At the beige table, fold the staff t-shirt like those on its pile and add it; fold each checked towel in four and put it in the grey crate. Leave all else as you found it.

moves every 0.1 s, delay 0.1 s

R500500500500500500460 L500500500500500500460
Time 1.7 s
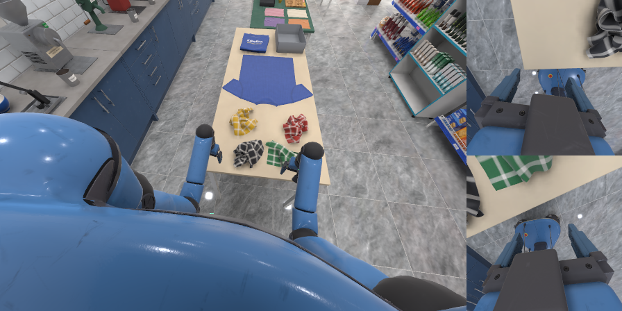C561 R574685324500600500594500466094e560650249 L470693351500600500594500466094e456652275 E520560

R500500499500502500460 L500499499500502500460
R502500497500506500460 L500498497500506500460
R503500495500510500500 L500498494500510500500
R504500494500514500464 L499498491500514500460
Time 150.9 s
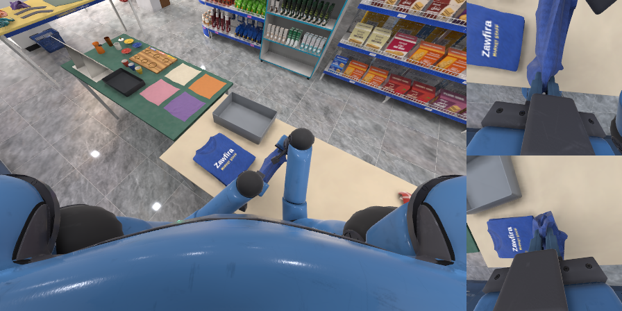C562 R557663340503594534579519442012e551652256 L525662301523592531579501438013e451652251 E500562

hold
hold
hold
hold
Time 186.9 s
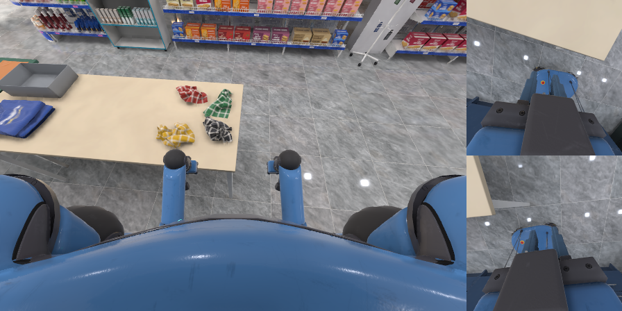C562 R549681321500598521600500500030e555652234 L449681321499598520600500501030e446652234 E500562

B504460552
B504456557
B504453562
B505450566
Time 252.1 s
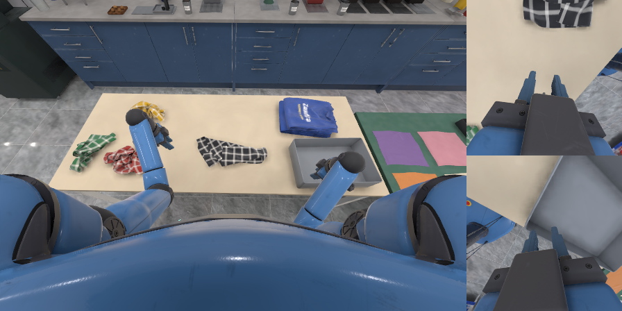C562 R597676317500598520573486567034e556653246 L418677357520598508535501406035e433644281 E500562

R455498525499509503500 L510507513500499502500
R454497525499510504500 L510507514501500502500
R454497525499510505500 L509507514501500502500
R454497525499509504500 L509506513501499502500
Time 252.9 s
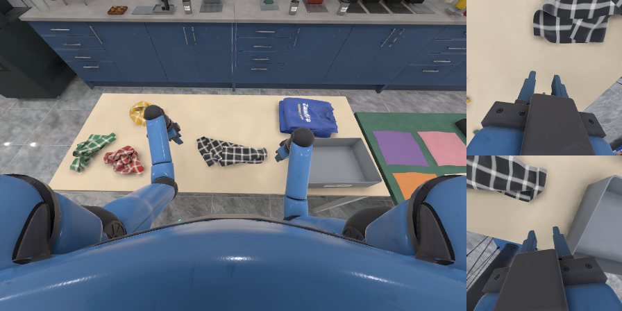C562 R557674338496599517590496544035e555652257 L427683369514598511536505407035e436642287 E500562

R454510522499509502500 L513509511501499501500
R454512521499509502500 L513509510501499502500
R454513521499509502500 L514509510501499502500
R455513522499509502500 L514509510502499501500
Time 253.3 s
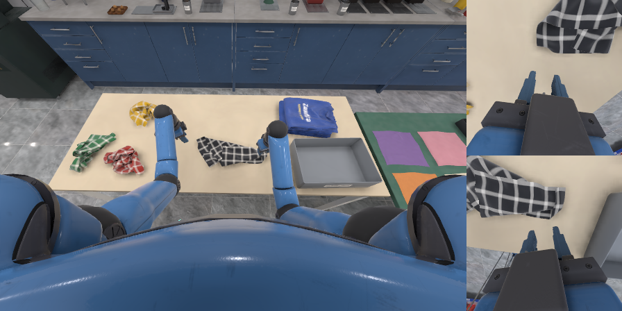C562 R536678348495599515595500531035e551650266 L432687374511599512537507407035e439641289 E500562

R455513522499509502500 L514509510502499501500
R454513521500509502500 L513510510501499501500
R454513521500509502500 L513510511501499501500
R454513522499509502500 L514509510501499501500
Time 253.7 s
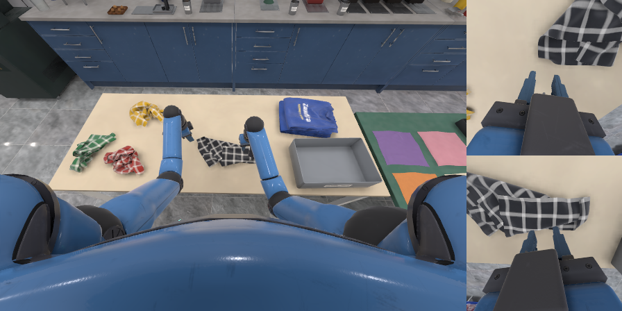C562 R516684357496599514599502517035e543647276 L439691379509599514538509408035e441639291 E500562

R454513522499509502500 L514509510501499502500
R456512521500509502500 L513509510
R465510517500507501500 L511507508501500501500
R475507512500505501500 L508504506502500501500
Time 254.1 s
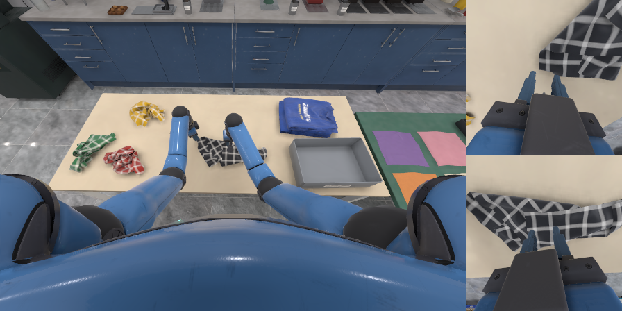C562 R496690367496599513600504503035e533639287 L445696383507599515539511409035e444637295 E500562

R487503506
L501500500
hold
hold
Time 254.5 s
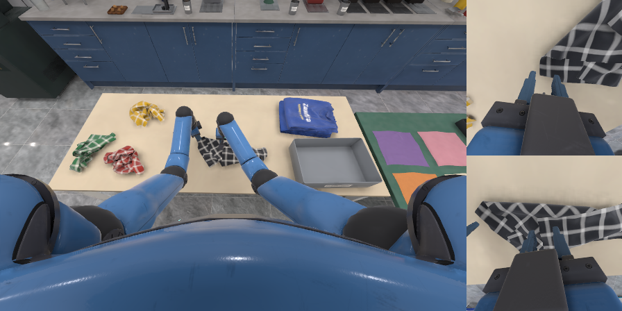C562 R489692370496599513600505498035e529635291 L447697385506598516539513409035e445637296 E500562

hold
hold
hold
hold
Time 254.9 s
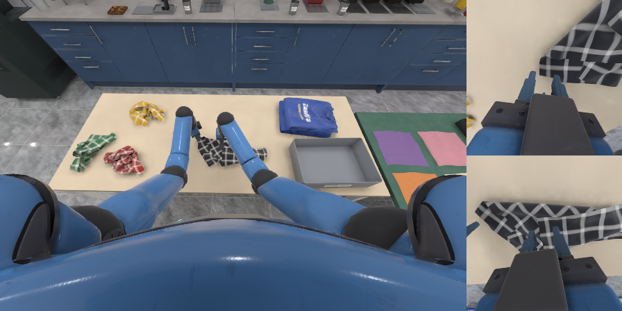C562 R489692370495599513600505498035e529636291 L447697385506598516539513409035e445637296 E500562

hold
R499504500499500501500 L500504500498500500500
R497509501499500503500 L500509501496500500500
R496513502499500505500 L500513502494500500500
R495517502498500505500 L501516502493500500500
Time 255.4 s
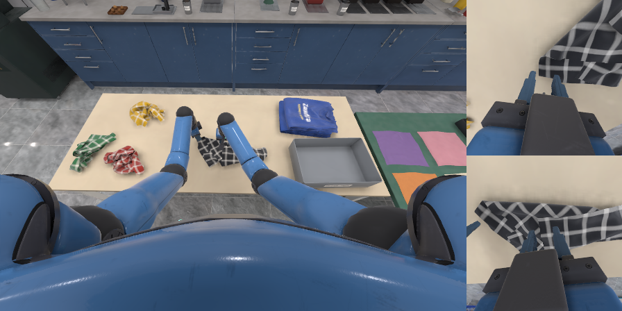C562 R488694370493599513600507498035e529635292 L447699385506599513539510408035e445635298 E500562

R496518502499499505500 L501518501493500500500
R497519501499499504500 L500518500495500500500
R498519500 L500516500
R499517500 L500515500499500500500
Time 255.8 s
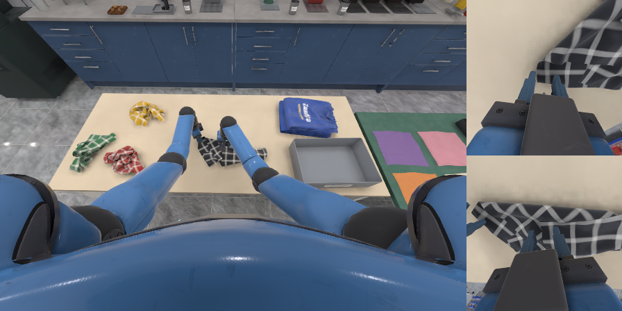C563 R486703371486599510599514499035e530634294 L447707386506600503539501408035e445628306 E500562

R499514499 L500512499
R499510499 L500508500
R500505500 L500505500
hold
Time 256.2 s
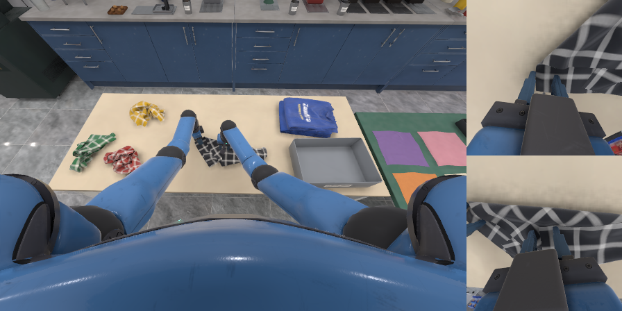C562 R486709371486599510599514499035e529633295 L447713386506600502539500408035e445625310 E500562

hold
hold
R500502499
R500503499 L500502499
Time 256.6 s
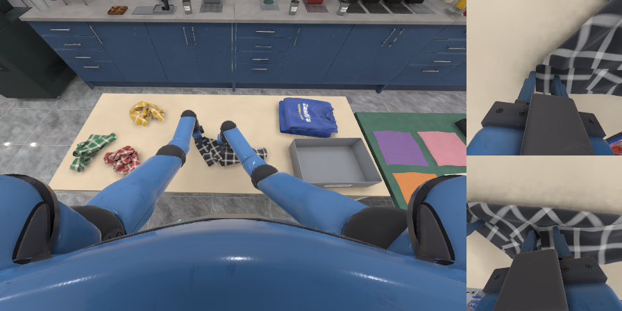C562 R486709371486599510599514499035e529633296 L447713386506600502539500408035e445624311 E500562

R500503499
R500501500
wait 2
R500500500500500500497 L500502499500500500497
R501500500
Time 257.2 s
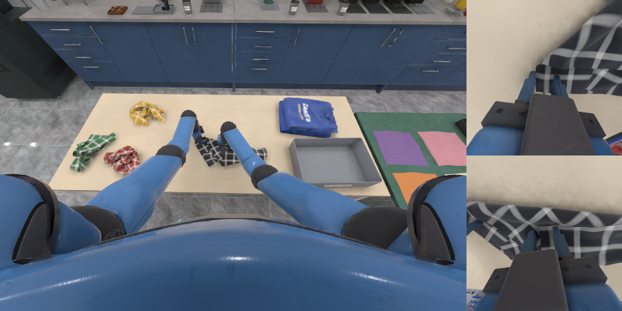C562 R486710371486599510599514499035e529633295 L447713386506600502539500408035e445624311 E500562

hold
R501500500 L501502498
R501500500500500500497 L501502498501500500497
R501500500
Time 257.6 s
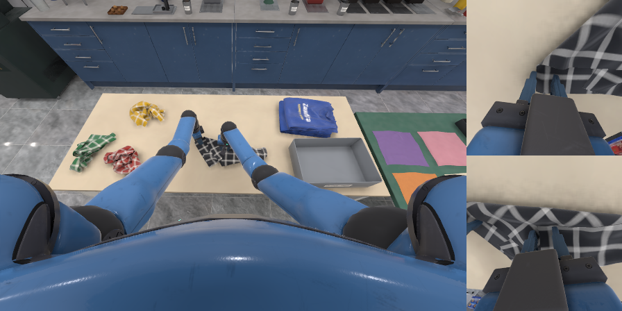C562 R486710371486598510599514499029e529633295 L447713386506600502539500408029e445624310 E500562

R501500500500500500497 L500502499500500500497
R502500501
R502500501500500500497 L500502499500500500497
R501500500 L501502498
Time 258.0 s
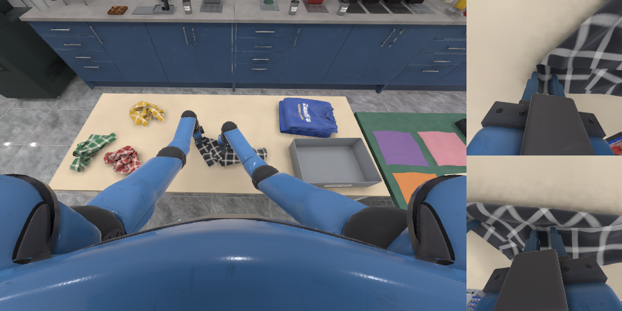C562 R487710371486598510599514499023e529633295 L447713385506600502539500408023e445625310 E500562

R501500500500500500497 L501502498500500500497
R501500500
R501500500500500500497 L500502498500500500497
R501500500
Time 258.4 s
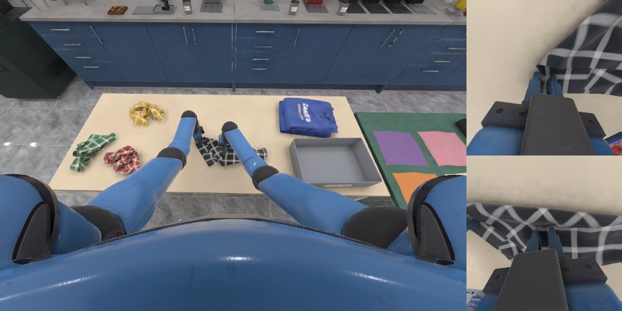C562 R488710371486598510599514499017e530634295 L447713385506600502539500408018e445626309 E500562

R501500500500500500497 L500502498500500500497
R501500500
R501500500500500500497 L501502498500500500497
R501500500
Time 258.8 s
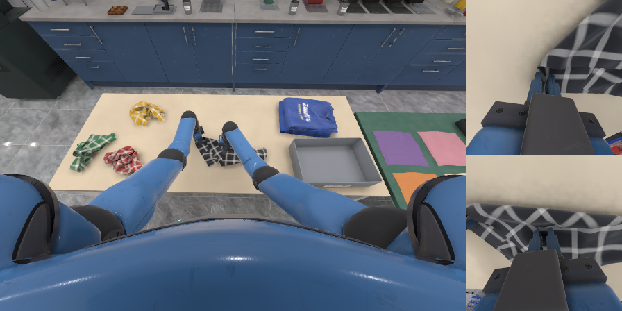C562 R488710371486598510599514499012e530634295 L447713385506600503539500408012e445627308 E500562

R502500500500500500497 L500502498500500499497
hold
R501500500500500500497 L500502498500500500497
hold
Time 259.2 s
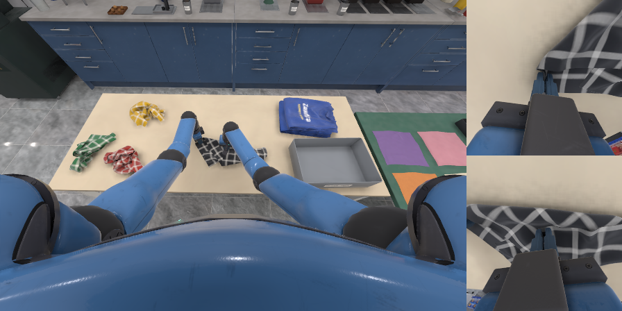C562 R489710371486598510599514499002e530634294 L447713384507600503539500408003e445627308 E500562

hold
R500500501
hold
hold
hold
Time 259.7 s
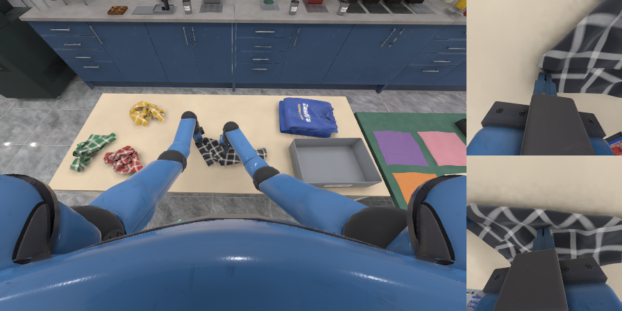C562 R489711371486598510599514499002e531634294 L448713384506600503539500408003e445628307 E500562

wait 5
R503494499500504500500 L499497498
R507487499500508499500 L498490498501501501500
R510479498499512499500 L497482499502503501500
R513474497499515499500 L497477498502503501500
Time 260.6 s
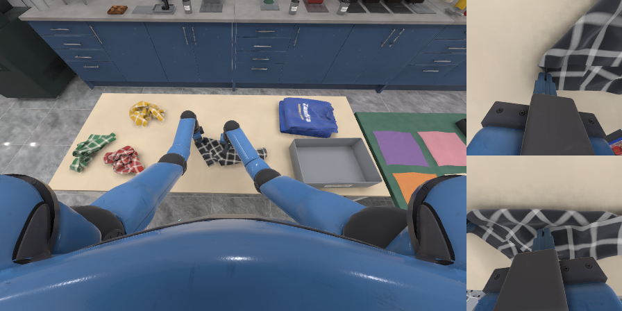C563 R491707370488599511599513491002e532636292 L447710383506600504538501407003e445630305 E500562

R514472498499516498500 L496475497503503501500
R514473498499516498500 L496475497503503501500
R514475501500516500500 L496477499503503501500
R515478504501516501500 L497478501503504501500
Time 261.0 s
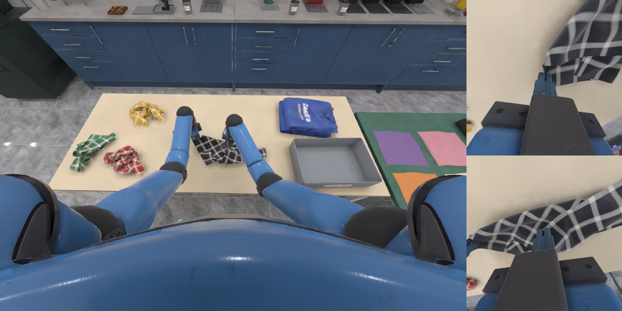C562 R497694370492599513594512467002e534638290 L445699383505600508533506406003e445635299 E500562

R516480506502516501500 L498479501504504502500
R516480507503516501500 L498478502505504502500
R516480506503516502500 L499479501505504502500
R516481506503516502500 L498478502505504502500
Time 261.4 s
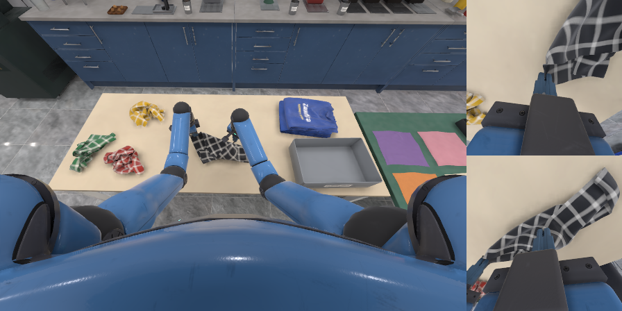C562 R504685372494598518582516445002e537640288 L444689383503599514527513405003e445637295 E500562

R516481506503516502500 L498478502505504501500
R517480507504516502500 L498479502505504501500
R517481507503516502500 L498480501505504502500
R516481507503516502500 L499479502505505502500
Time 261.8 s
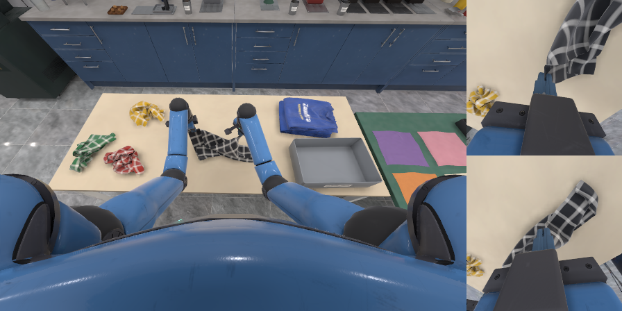C562 R512676375496597525565521427002e539640288 L444680384502598522521521404003e445639293 E500562

R516480507503516502500 L499478502505505502500
R516479507503516502500 L498477502505504502500
R515476509505514502500 L499475504506503501500
R514473510506513503500 L499471506507503501500
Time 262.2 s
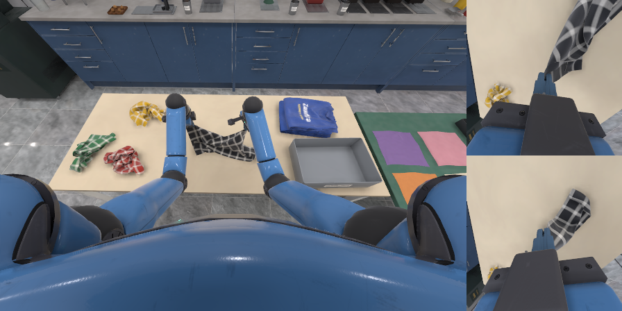C562 R519667379499595530545528415002e541640289 L443670385500595530513530405003e445639292 E500562

R513469513508512504500 L499467508508504502500
R511466515509510505500 L500464511509503502500
R511465515510509505500 L501462512510503502500
R511465515510510505500 L501462511510503501500
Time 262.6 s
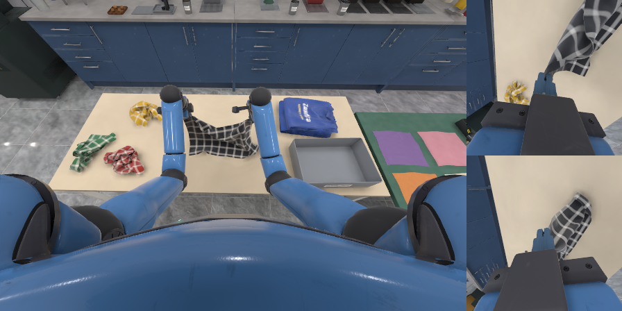C562 R524653385499591542527541413002e542639292 L443655389500591542508542410003e445638293 E500562

R511465515510510505500 L500463511510503501500
R512464515510510505500 L500462511510503502500
R512464515510510505500 L500462511510503502500
R511465515509509505500 L501464510510503501500
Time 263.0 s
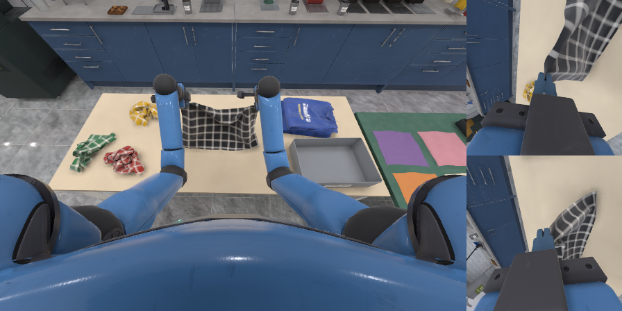C562 R530637391499583556510555417002e543636295 L443638394500583556502555417003e445636297 E500562

R509472512508507504500 L500470508508503501500
R507480508506505503500 L500479506505502501500
R503489504503503501500 L500489503503501500500
R501497501501501500500
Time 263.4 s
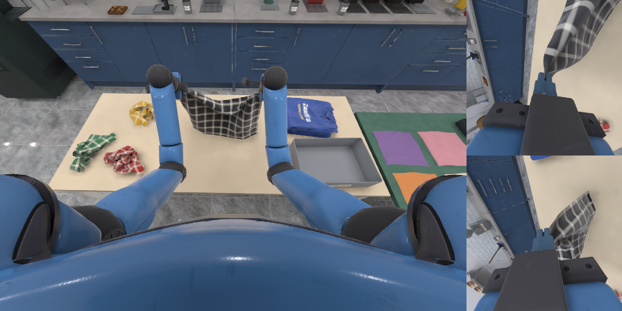C562 R533626396501577564499564423002e544634299 L443626398501577564499564423003e444634300 E500562

hold
R500500499
hold
hold
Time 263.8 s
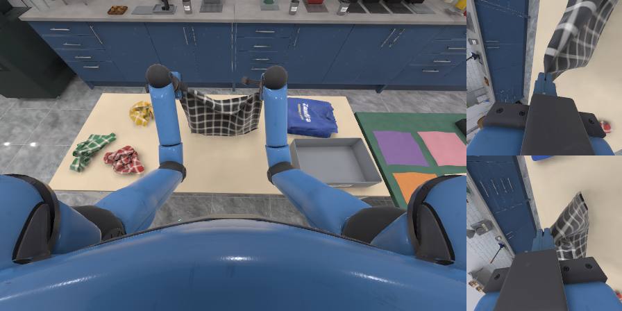C562 R533626396501577564499564423002e544634299 L443626398501577564499564423003e444634300 E500562

R500500499 L501499499
hold
hold
hold
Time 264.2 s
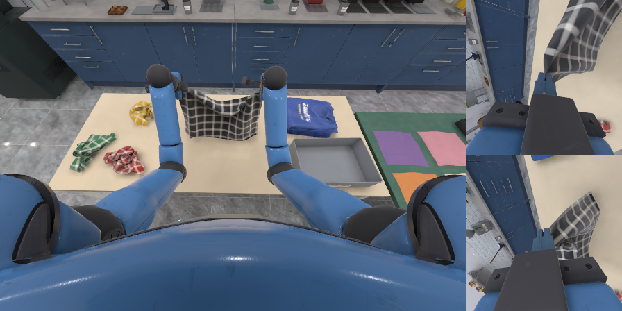C562 R533626396501577564499564423002e544634299 L443626398501577564499564423003e444634300 E500562

hold
hold
hold
hold
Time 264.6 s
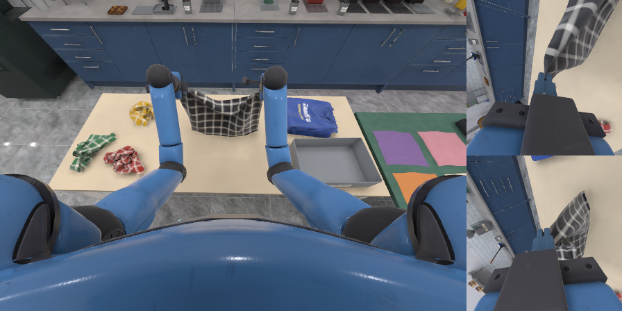C562 R533626396501577564499564423002e544634299 L443626398501577564499564423003e444634300 E500562

hold
hold
hold
hold
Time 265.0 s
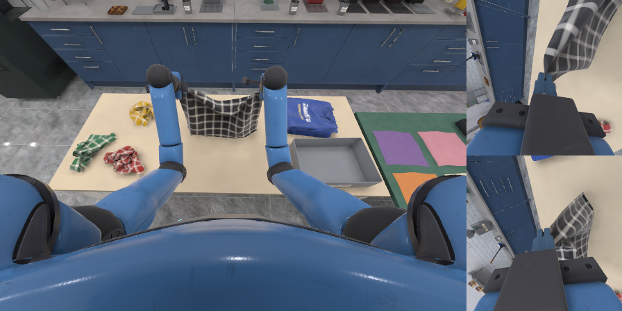C562 R533626396501577564499564423002e544634299 L443626398501577564499564423003e444634300 E500562

hold
hold
hold
hold
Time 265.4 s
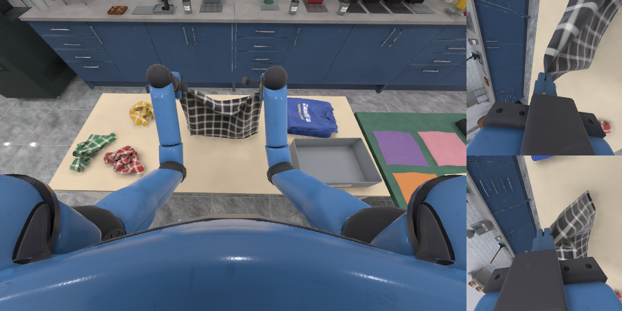C562 R533626396501577564499564423002e544634299 L443626398501577564499564423003e444634300 E500562

hold
hold
hold
hold
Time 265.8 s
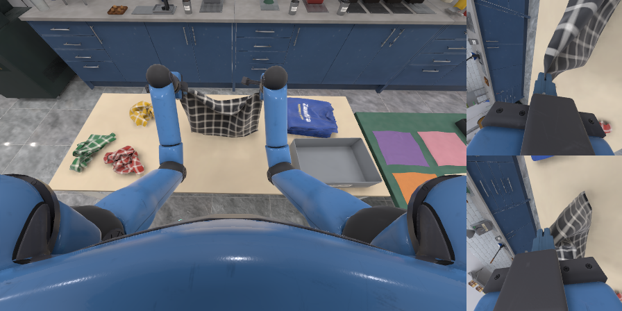C562 R533626396501577564499564423002e544634299 L443626398501577564499564423003e444634300 E500562

hold
hold
hold
hold
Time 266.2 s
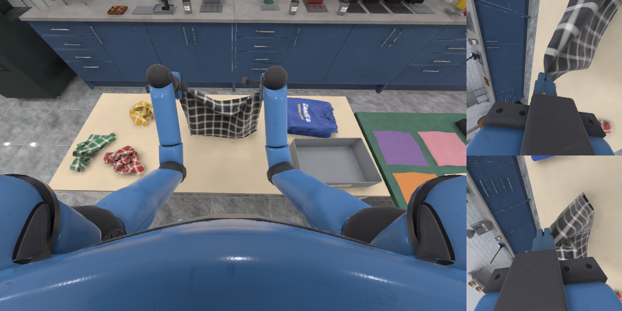C562 R533626396501577564499564423002e544634299 L443626398501577564499564423003e444634300 E500562

hold
hold
hold
hold
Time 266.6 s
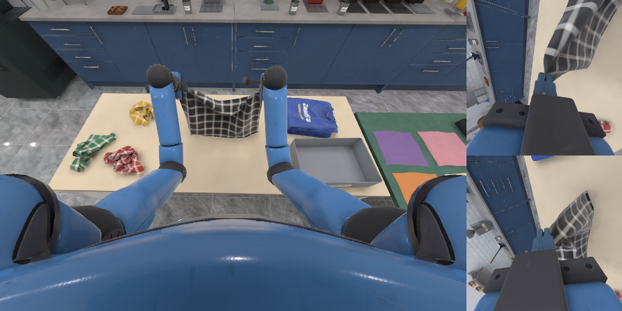C562 R533626396501577564499564423002e544634299 L443626398501577564499564423003e444634300 E500562

hold
hold
hold
hold
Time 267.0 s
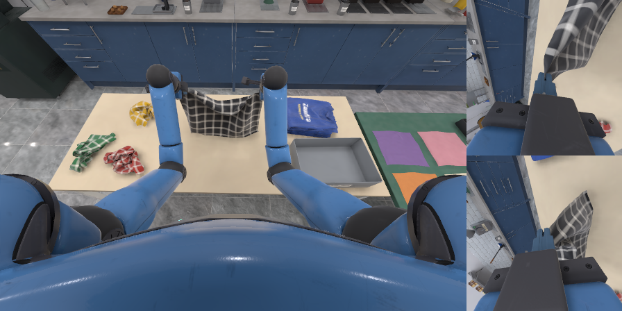C562 R533626396501577564499564423002e544634299 L443626398501577564499564423003e444634300 E500562

hold
hold
hold
hold
